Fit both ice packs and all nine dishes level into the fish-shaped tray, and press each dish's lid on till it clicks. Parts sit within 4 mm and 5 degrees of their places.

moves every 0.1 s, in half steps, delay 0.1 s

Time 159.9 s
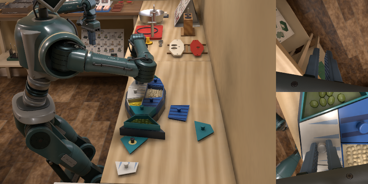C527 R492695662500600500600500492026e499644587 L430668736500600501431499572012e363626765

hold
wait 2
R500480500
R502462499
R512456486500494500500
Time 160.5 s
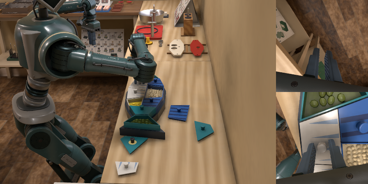C527 R492692662500600500600500492027e499642587 L430668736500600501431499572012e363626765

R524462471500488500500
R544482449500478500500
R563504429500470502500
R574516418500466502500
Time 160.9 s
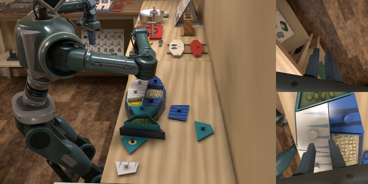C527 R499686654500600500600500504027e499639576 L430668736500600501431499572012e363626765

R577516414500464500500
R578516412500464500500
R578518412500464500500
R578518412500464500500
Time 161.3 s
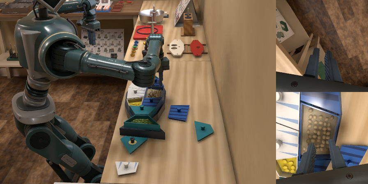C527 R516690635499600500595501530027e496638561 L430668736500600501431499572012e363626765

R577516414500464500500
R569516423500466498500
R558518434500472498500
R537524458498482500500
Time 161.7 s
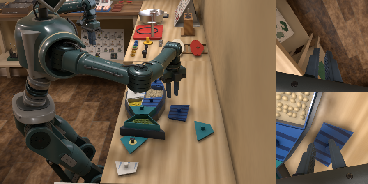C527 R531694618499600500585500553027e493638552 L430668736500600501431499572012e363626765

R517528482498492500500
R503520497
hold
R500500500
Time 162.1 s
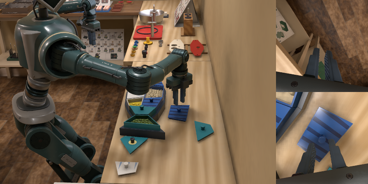C527 R535698614499600499582501558027e493639552 L430668736500600501431499572012e363626765

hold
R500502500
R500514500
R500526500
R500534500
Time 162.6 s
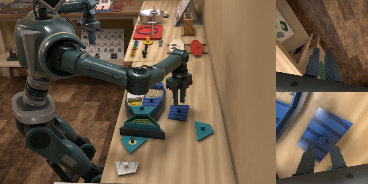C527 R535700614500600499582501558027e493640552 L430668736500600501431499572012e363626765

R500536500
R500532500
R500524500
R500514500
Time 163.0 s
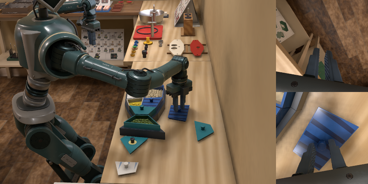C527 R535707614499600499582501558027e492643553 L430668736500600501431499572012e363626765

hold
hold
R500498500500500500473
hold
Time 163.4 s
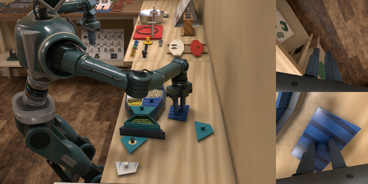C527 R535708614499600499582501558026e492643553 L430668736500600501431499572012e363626765

hold
hold
hold
hold
R500480502
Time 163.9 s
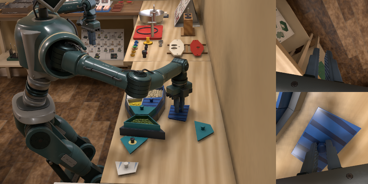C527 R535708614499600499582501558016e492643553 L430668736500600501431499572012e363626765

R498454501500502500500
R495424505500514500500
R489410510500532500500
R483422516500554500500
